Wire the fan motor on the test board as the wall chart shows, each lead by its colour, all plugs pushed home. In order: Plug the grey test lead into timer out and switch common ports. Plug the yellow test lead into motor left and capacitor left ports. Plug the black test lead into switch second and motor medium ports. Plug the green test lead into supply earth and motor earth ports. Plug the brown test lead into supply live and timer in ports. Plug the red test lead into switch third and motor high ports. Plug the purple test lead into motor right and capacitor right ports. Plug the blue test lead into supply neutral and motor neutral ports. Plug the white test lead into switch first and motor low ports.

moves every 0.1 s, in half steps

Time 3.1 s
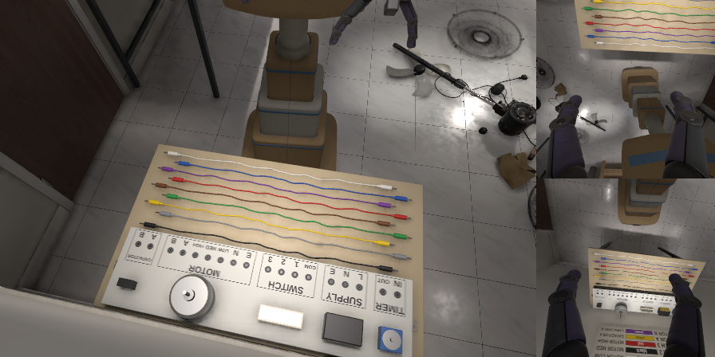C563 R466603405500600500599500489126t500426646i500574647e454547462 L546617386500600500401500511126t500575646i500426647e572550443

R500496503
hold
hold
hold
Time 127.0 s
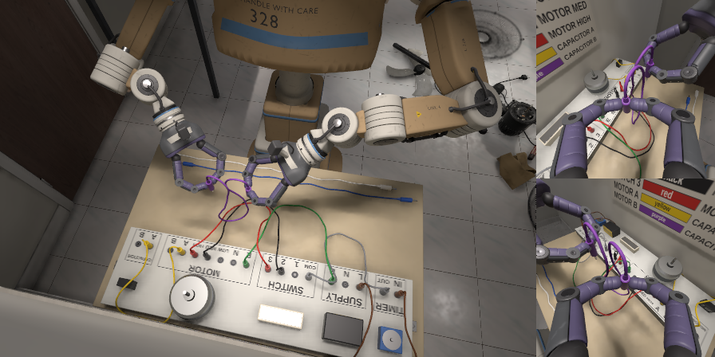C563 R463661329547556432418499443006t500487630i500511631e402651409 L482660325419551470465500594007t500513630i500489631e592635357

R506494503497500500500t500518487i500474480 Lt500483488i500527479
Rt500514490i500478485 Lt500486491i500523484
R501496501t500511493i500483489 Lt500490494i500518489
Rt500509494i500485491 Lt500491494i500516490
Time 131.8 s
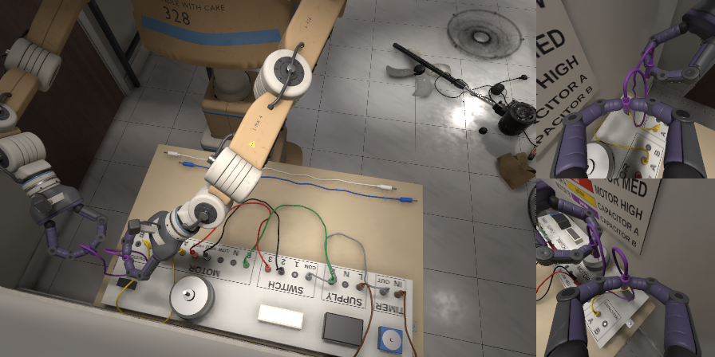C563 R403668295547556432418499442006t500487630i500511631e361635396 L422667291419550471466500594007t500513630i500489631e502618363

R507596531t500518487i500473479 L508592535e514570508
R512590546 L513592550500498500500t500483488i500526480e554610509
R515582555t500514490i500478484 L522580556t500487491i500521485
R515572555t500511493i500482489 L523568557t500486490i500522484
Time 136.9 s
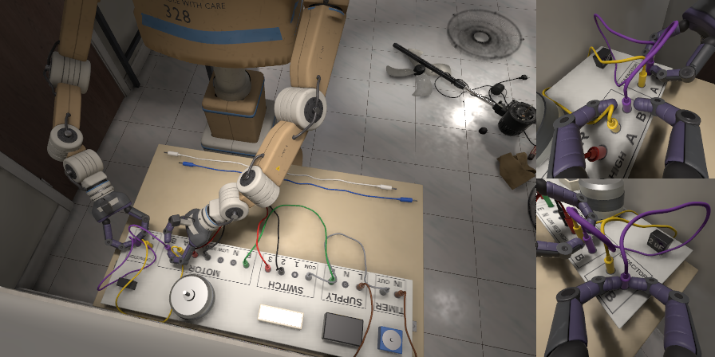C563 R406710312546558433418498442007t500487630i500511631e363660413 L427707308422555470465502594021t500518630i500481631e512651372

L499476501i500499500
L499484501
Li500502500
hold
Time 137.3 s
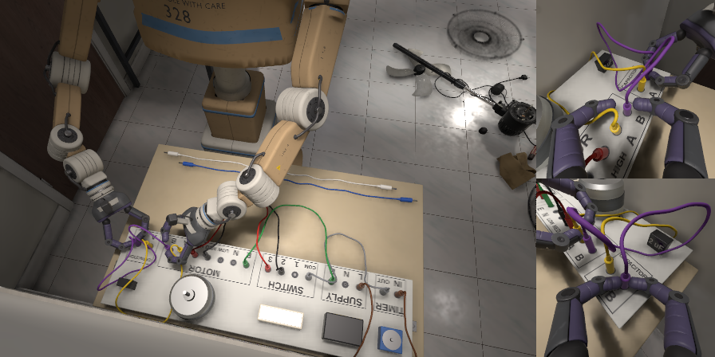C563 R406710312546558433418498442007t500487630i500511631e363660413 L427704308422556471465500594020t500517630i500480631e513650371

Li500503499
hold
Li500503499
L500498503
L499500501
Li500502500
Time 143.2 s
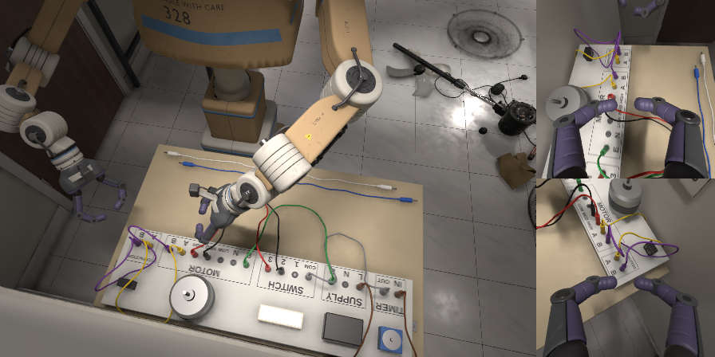C563 R399686323539575447435481426021t500481630i500519631e350645408 L453679316436577501507505600021t500519630i500481630e533621358

L500498506
hold
hold
hold
B498502498
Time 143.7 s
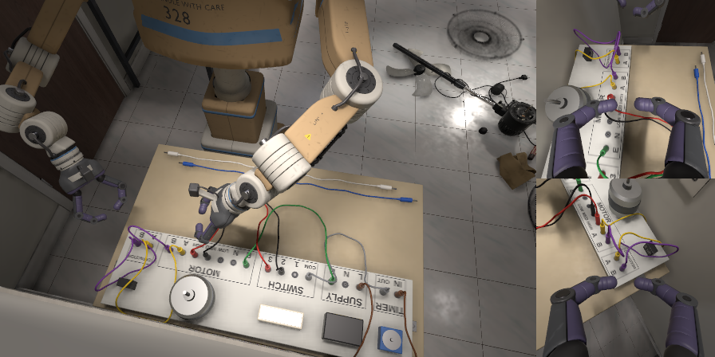C563 R399686323539575447435481426021t500481630i500519631e350645408 L453679316436577501507505600021t500519630i500481630e533621358

B493509494
B487518488
B480528482
L510496507 B475536478
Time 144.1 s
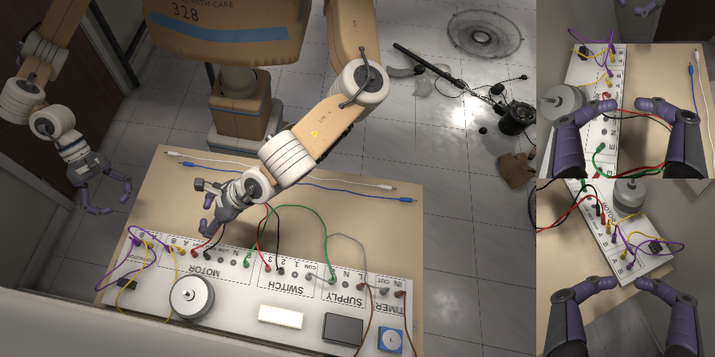C563 R402686329537575446433482428021t500481630i500519631e357645416 L457679320436577503510505599021t500519630i500481630e539621359

B471543474
B468546471
R501498501 B467547469
B466549469
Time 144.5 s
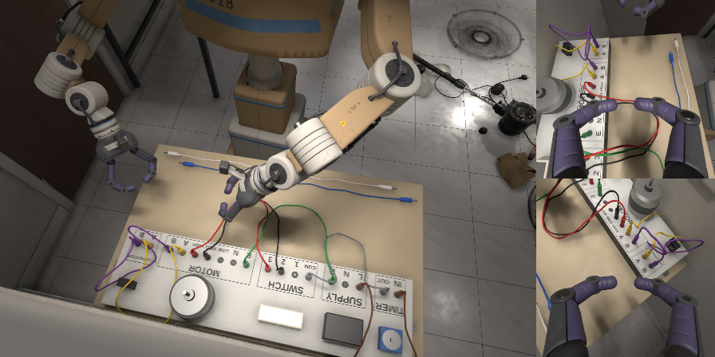C563 R415686343532575443427482435021t500481630i500519631e377645434 L468679331436577509519505598021t500519630i500481630e552621362

B469545472
B472540475
B477533480
B482525484
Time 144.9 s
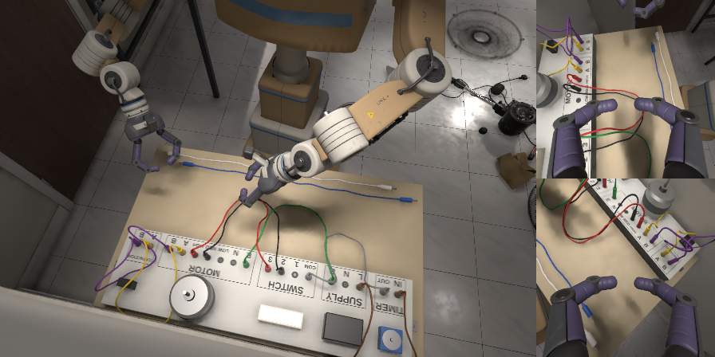C563 R427686355528575440422481440021t500481630i500519631e396645448 L479679338437577513526505596021t500519630i500481630e564621364

B489515490
L497498506500500500500
L496498504
hold
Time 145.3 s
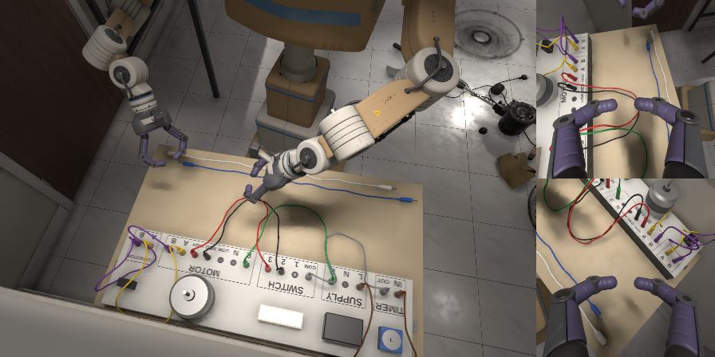C563 R429686358527575440421482442021t500481630i500519631e400645451 L481679340437577515528505596021t500519630i500481630e567621364

hold
hold
L504496504
hold
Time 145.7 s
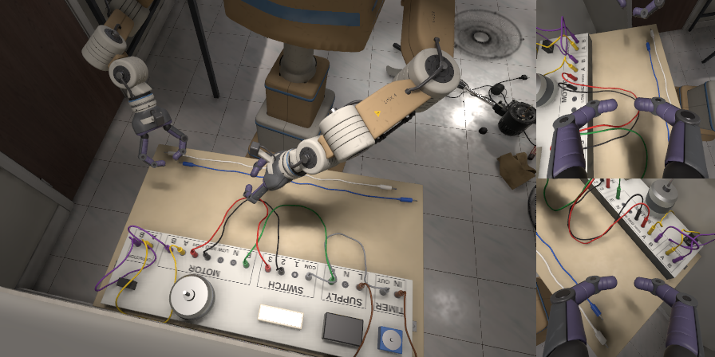C563 R429686358527575440421481442021t500481630i500519631e400645451 L481679340437576514528505596021t500519630i500481630e568621364

hold
hold
hold
R502502515508488515500 L550504505494504486500
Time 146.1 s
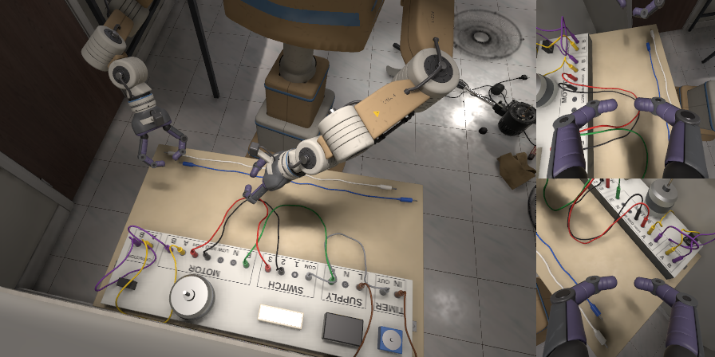C563 R429686358527575440421481442021t500481630i500519631e400645451 L481679340437577515528505596021t500519630i500481630e568621364

R502508527514478529500 L598510506488506472500
R505512530517472535500e502458466 L619514507485506467500e558466491
R505514530518472536500e501448463 L618516508485508467500e555452494
R503516530520472535500e506444462 L618516508486508465500e547450497
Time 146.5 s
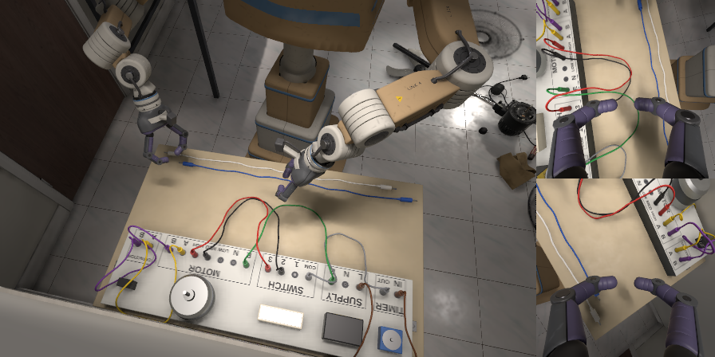C563 R429690364517587453439472426021t500481630i500519631e400637446 L504682341456590508534508594021t500519630i500481630e581615362

R502516527518474533500e511448461 L615518508486508465500e538454500
R502518527517474535500e518452460 L614520510484508464500e533454503
R504518525517474535500e524454459 L612520509486508465500e526454505
R504520525520472535500e532456456 L613520507486508465500e520462505
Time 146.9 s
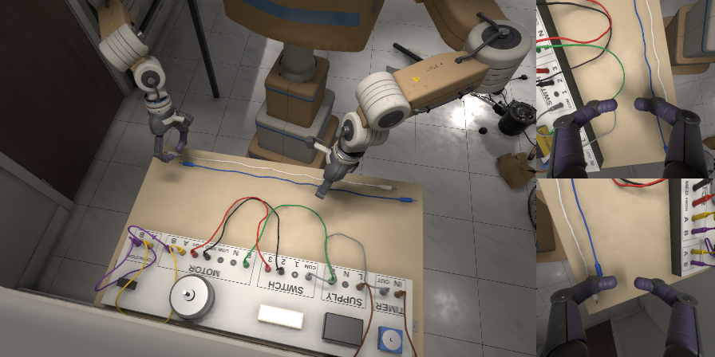C563 R429694369502594466463469412021t500481630i500519631e402627439 L529687342480598499541509591021t500519630i500481630e590605363

R502522524520472535500e541462456 L613524507486508465500e516470506
R504524523517472535500e546466456 L613526507484508464500e514480505
R504526520517474535500e554470457 L609526509484506464500
R503528517517474535500e561474458 L608528510486506465500
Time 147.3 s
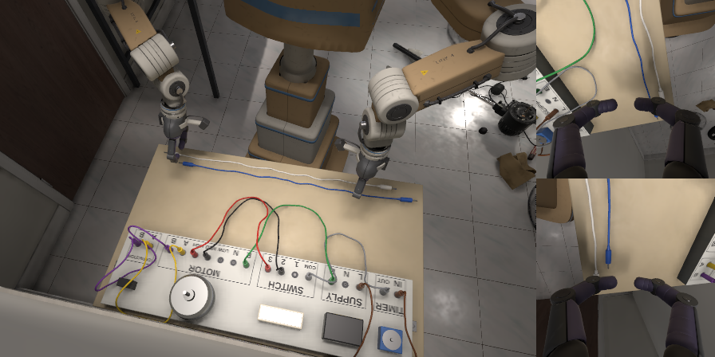C563 R429701374482596478491476403021t500481630i500519631e411619430 L554694343506599489548507587021t500519630i500481630e596601364

R505528515518474533500e571482459 L606532509486508465500e504502501
R502530515518472536500e579490462 L609538509484508464500e497508500
R502530513517474535500e584498466 L599542508485508467500e494522495
R503530508517476532500e588508473 L585552508486506468500
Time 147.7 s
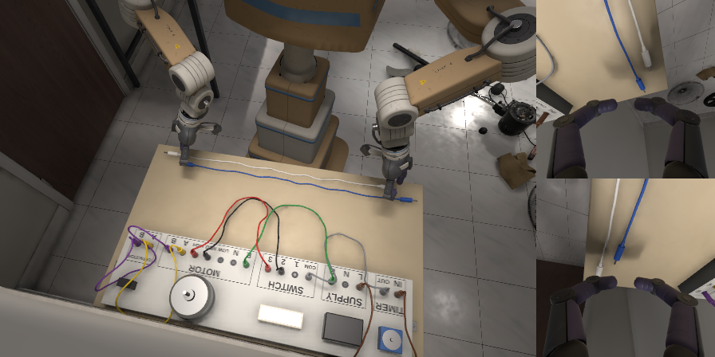C563 R429708376462591484515489402021t500481630i500519631e427617422 L578702344529593478554503584021t500519630i500481630e598604365

R503524506512478528500 L564556508486506471500
R500516506508484518500 L537540504491504481500
R497508506505492510500 L517522505494502489500
R499500504502498504500 L506506505
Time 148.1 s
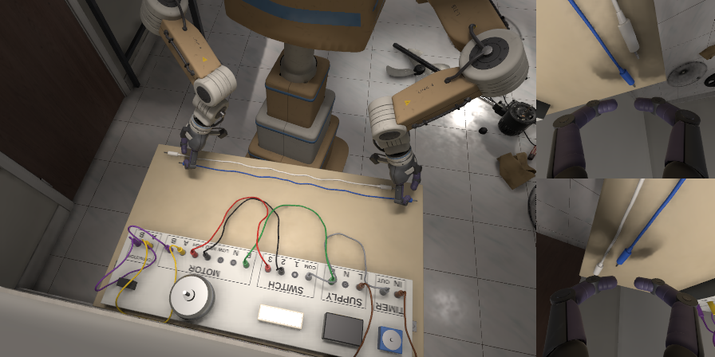C563 R429712376451586485528499404021t500481630i500519631e437620420 L588712345542586471557500582021t500519630i500481630e593612363

hold
hold
R500498503500500500500
hold
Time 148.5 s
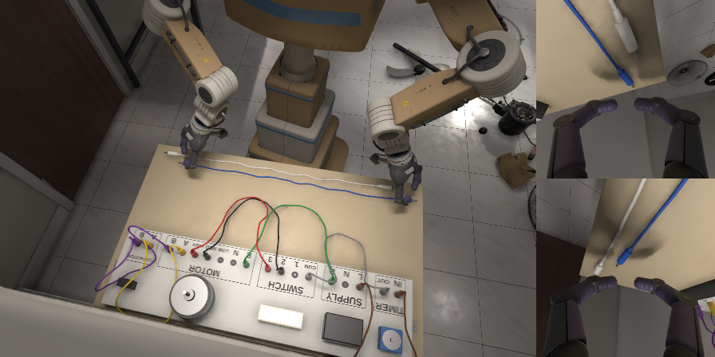C563 R429712377450585486528500404021t500481630i500519631e438620420 L589712345543585470557500582021t500519630i500481630e592612363

hold
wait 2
R497498506 L499496501
hold
R499498504 L497496503
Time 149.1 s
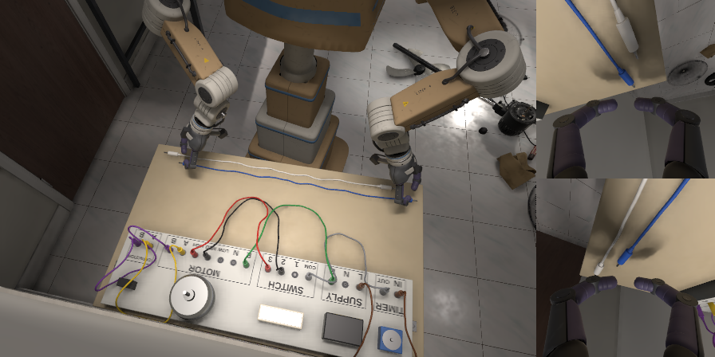C563 R429712377450585486528500404021t500481630i500519631e438620420 L589712345543585470557500582021t500519630i500481630e592612363

L497496503
hold
hold
R502522504 L495522506495492493500
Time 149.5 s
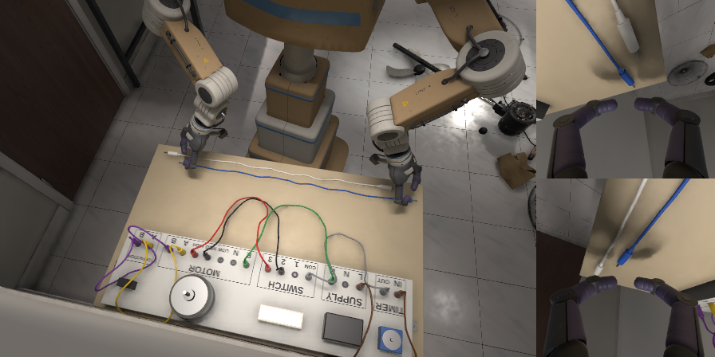C563 R429712377450585485528500404021t500481630i500519631e438620420 L588712344543585470557500582021t500519630i500481630e592612363

R503546506499500501500 L493546507491486486500
R500548506497500506500 L495548506491490486500
R499536504496500510500 L496536504491496489500
R502524504 L499524504
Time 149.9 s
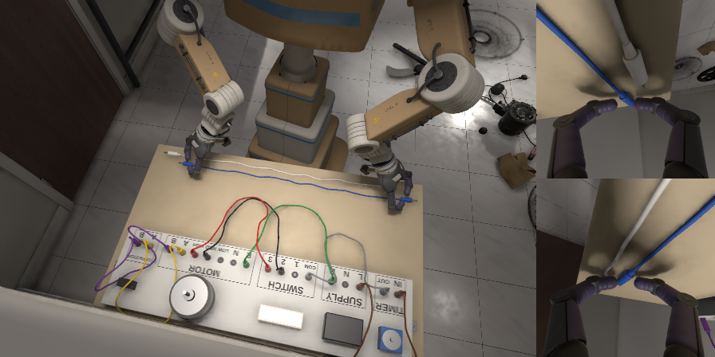C563 R429722377446583485528500404021t500481630i500519631e444629421 L588722345553579469551500586021t500519630i500481630e580623363

R502514504 L500514503
L500504503
hold
Li500502500
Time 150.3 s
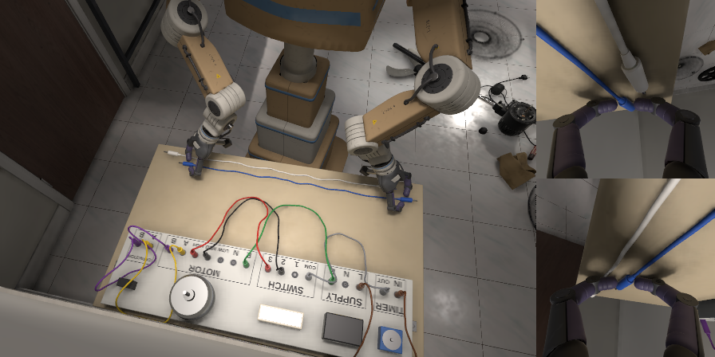C563 R429723377446583484528500404021t500481630i500519631e445630421 L588723345553578468551500586021t500519629i500482630e579625364

Ri500499500 Lt500497499i500506498
Lt500495498i500509496
Li500507497
Lt500503502i500495502
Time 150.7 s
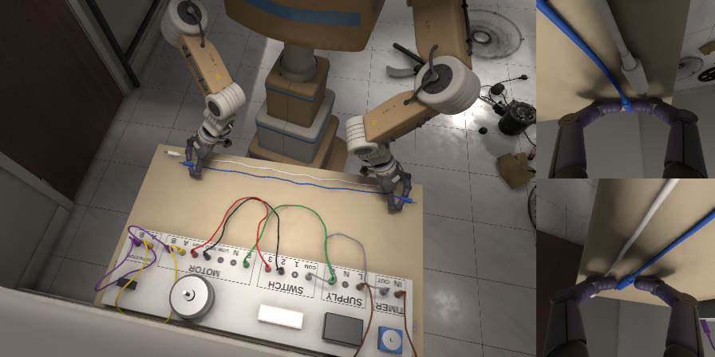C563 R429723377446583484528500404021t500481630i500519630e445631421 L588724345553579468551500586010t500515628i500488627e579625364

Li500492504
Lt500505503i500491504
Lt500504503i500496502
Rt500505500i500495500 Lt500496502i500504501
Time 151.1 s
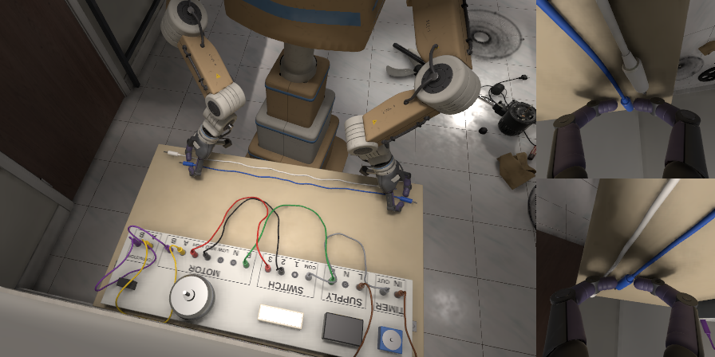C563 R429723377446583484528500404021t500481630i500518630e445631421 L588723345553579468551500586020t500518630i500482630e579625364

L500500503t500494501
Ri500495500 Lt500495500
Rt500503500i500495500 Lt500497500i500505500
Ri500495500 Lt500502500i500501500
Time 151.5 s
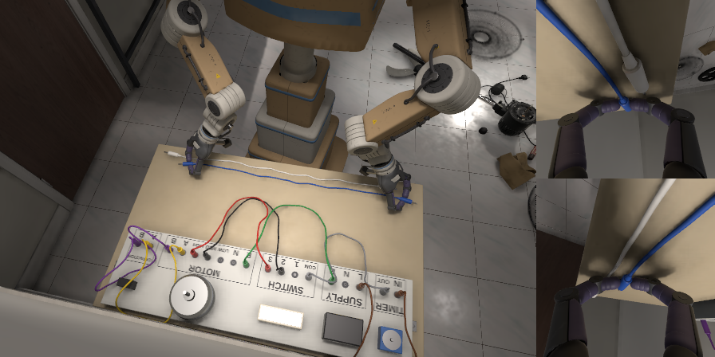C563 R429723377446583484528500404011t500485630i500513630e445631421 L588723345553579468551500586010t500513630i500486631e579625364

Rt500502499i500495498 Lt500495496i500512494
Rt500510494i500484490 Lt500488491i500521485
Rt500517489i500475481 Lt500483488i500526480
Rt500519488i500474480 Li500524482
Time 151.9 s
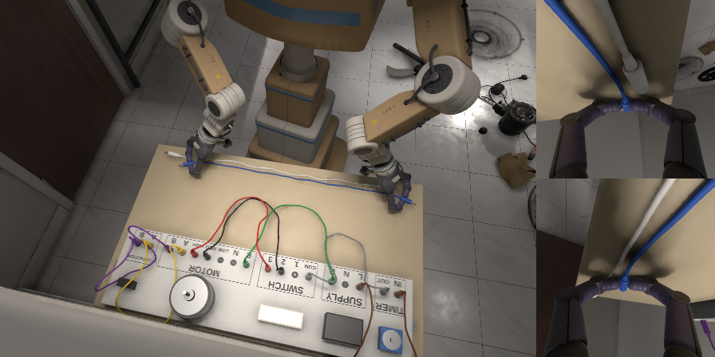C563 R429724377446583484528500404007t500486629i500510629e445631421 L588724345553579468551500586007t500513629i500489629e579625364

Lt500482488i500526482
Rt500519487i500474481
Ri500473480
Rt500519487 Li500526481
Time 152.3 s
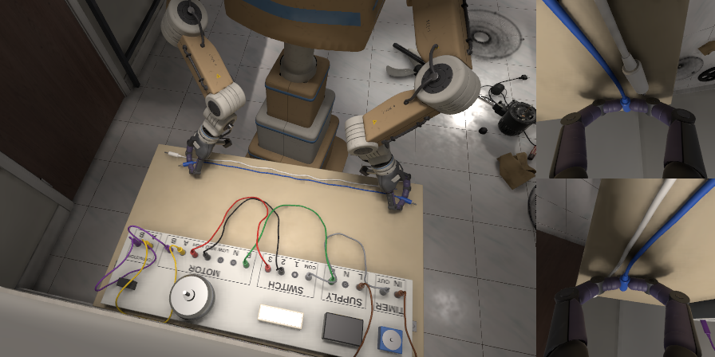C563 R430723377446583484528500404007t500486630i500510629e445631421 L588724345553579468551500586007t500512629i500489630e579625364

hold
R499494501500500497500e490502502 L499490501500500503500
R501456501495506485500 L494452500503498514500
R501412501490510469500i500474481 L490412502508496529500t500483489i500525482
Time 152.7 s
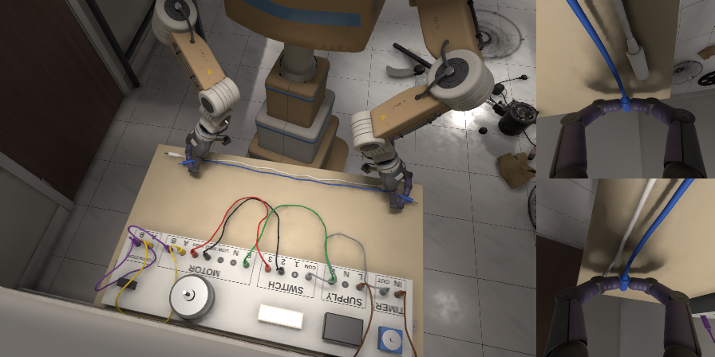C563 R430718377452586484525496403007t500486630i500510630e440628421 L587717345547583470550502586007t500512629i500489630e583621363

R499404499489508459500t500516489i500478485e383410514 L485406502514498541500t500487491i500521486e618404511
R500420497488506451500t500518488i500475483e385426533 L480422498517502549500t500485490i500523484e629422535
R501434493485510448500t500519486i500473479 L470434491515502552500t500483488i500525481
R501442487484514450500t500520486i500472478 L461442486510498551500t500482487i500526480
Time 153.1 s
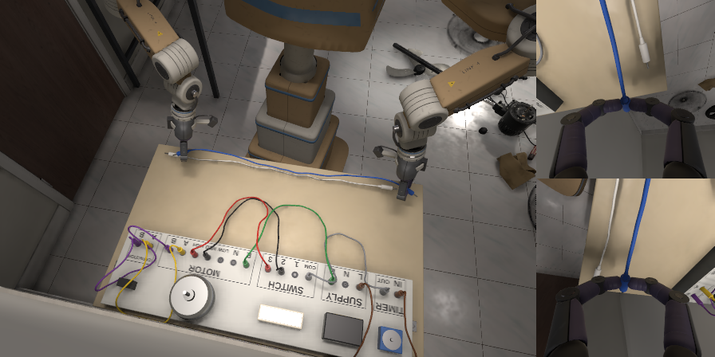C563 R431702375482596477514479403006t500487630i500510630e416612427 L581702343515597479548511587007t500512629i500489630e609604369

R502448480481518450500 L448448482508492551500t500481486i500528479e572496540
R506454476481522453500 L438454478506486549500e549510529
R510458471481526453500 L428458474507482548500
R513464468480526454500 L422464469507482548500
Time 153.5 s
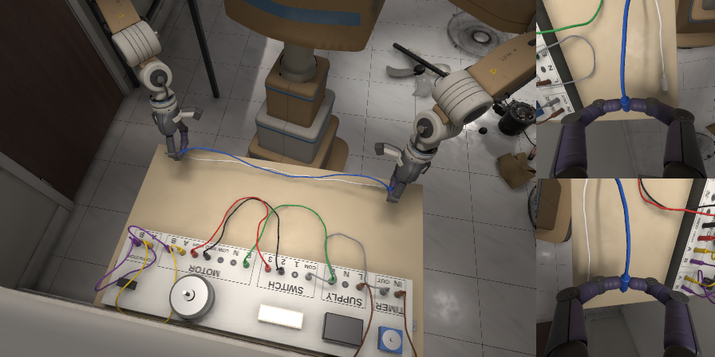C563 R434693368510593465488466407006t500487630i500510630e401612437 L566693338482597484532521592006t500512630i500489630e621604376

R513470466480526454500 L414468466506482546500
R513474463483526454500 L408472467506480546500
R514478461484526455500 L403478467507480545500
R517482461484528455500 L401480466507480545500
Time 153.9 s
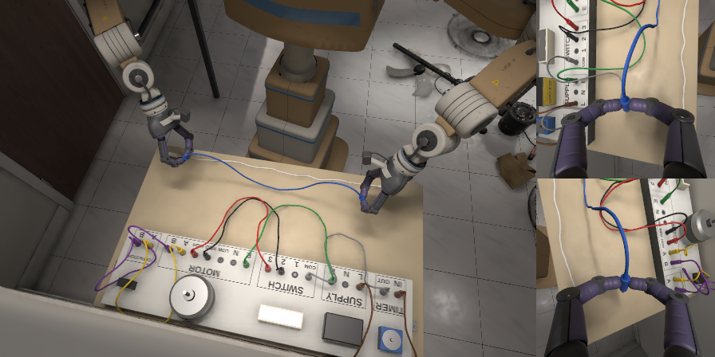C563 R438688359531581450458465417006t500487631i500510630e396618443 L545688330453587484511524597006t500512630i500489630e619607374

R518484460484530455500 L397482464510478545500
R518486460486528457500e500540511 L401486466510476542500e462528479
R518488460488528454500 L398488466512476543500
R520488461490530455500 L401488466513476542500
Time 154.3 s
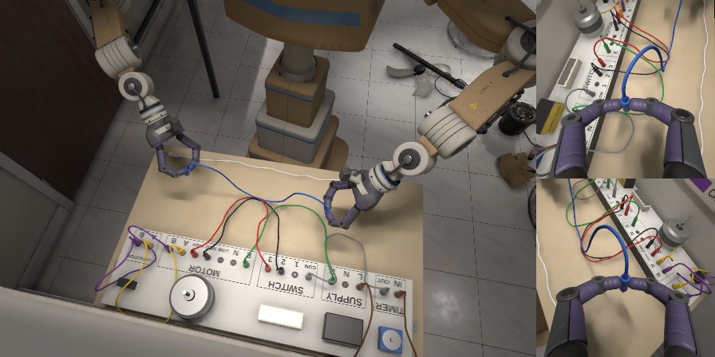C563 R442685349542564436431477431006t500487631i500510630e395627446 L523685321432571481488515598007t500512630i500489630e612613370

R520490461491530454500 L403490467514476541500
R517492464491528456500 L410492471514476538500
R509494481495516473500 L446494485509486525500
L480496498
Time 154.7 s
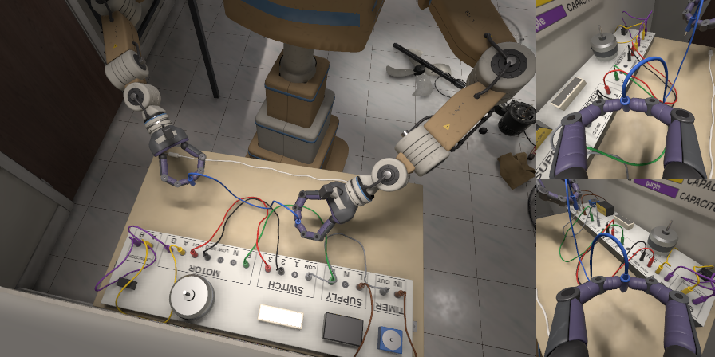C563 R445684342546551427417494444006t500487631i500510630e398636447 L508683315421556477474502597007t500512630i500488630e603622367

Rt500518486i500473479 Lt500482487i500527480
R502498504497500500500t500515489i500477484 Lt500485490i500522485
Rt500512492i500482489 L500498503500498500500t500489493i500517490
Rt500510494i500485492 L500498503t500491494i500515492
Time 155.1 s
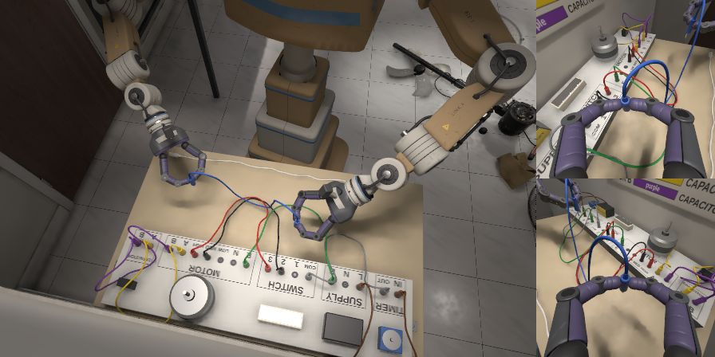C563 R445684343546550426417494444006t500487631i500510630e398637448 L508683315421556477473502596007t500512630i500489631e603623367

R500496503i500485491
hold
hold
R503496503
hold
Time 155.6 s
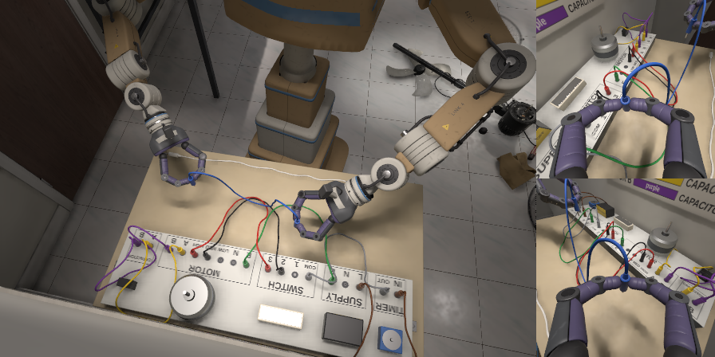C563 R446684343546550427417494444006t500487631i500510630e398637448 L508683315421556477473502596007t500512630i500489631e603623368

hold
hold
B502501503
B509502512
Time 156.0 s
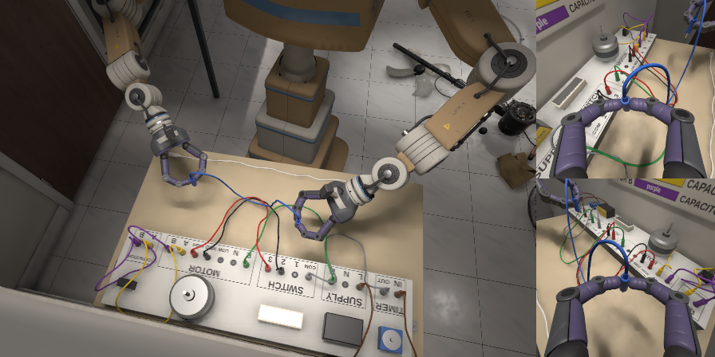C563 R447684342547550427418493443006t500487631i500510630e398637447 L509683315421556476472502596007t500512630i500489631e604623367

B518504524
B526506535
B531508542
B532509544
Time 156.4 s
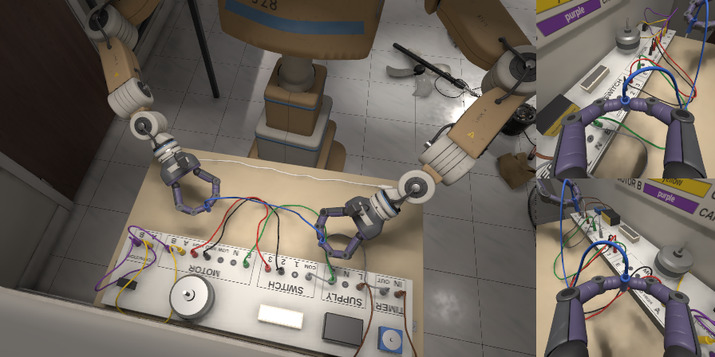C563 R459684322554550433425494435006t500487631i500510630e400637425 L524684302424556467462502592007t500512630i500489631e611623366

R503494506 B531508542
B527507536
B521505527
B512503515
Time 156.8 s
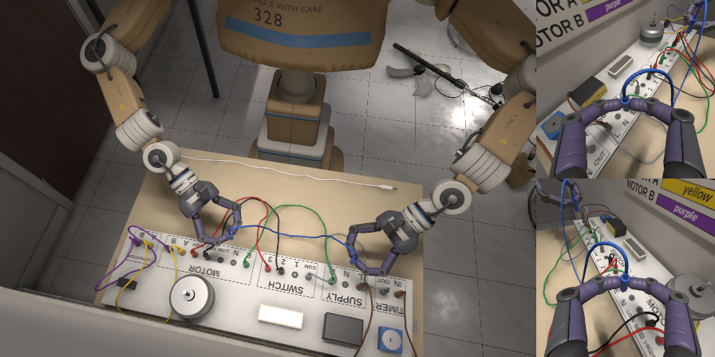C563 R472684307560550438431494428006t500487631i500510630e403637401 L539684293427556460453502588007t500512630i500489631e620623365

hold
hold
hold
hold
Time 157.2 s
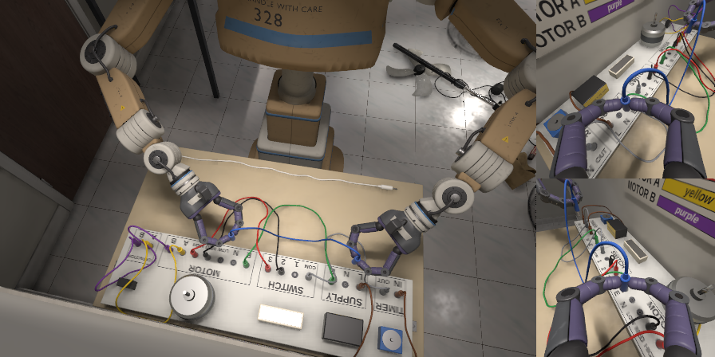C563 R473684307561550438431493427006t500487631i500510630e403637399 L539683293428556460453502588007t500512630i500489631e621623365

hold
hold
hold
R497498500 L497498500
